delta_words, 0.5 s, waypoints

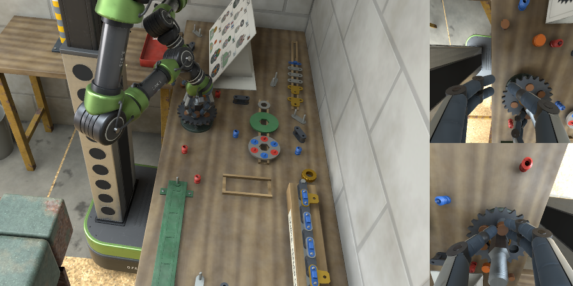R 18 989 1091, 0 100 0, -98 0 -19, 12, tips 0 -16 145, 12 13 147, -12 15 147. L -56 951 1209, 0 100 0, 99 0 -11, 21, tips 0 19 145, 12 -19 147, -12 -19 146. Base. Camera 1894, 6 72 69, 100 -8 0

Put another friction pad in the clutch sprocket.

R left 2 down 13 near 2 close 12t500508497i500494498m500492497 L left 1 open 1t500500500i500500500m500500500 B500500500
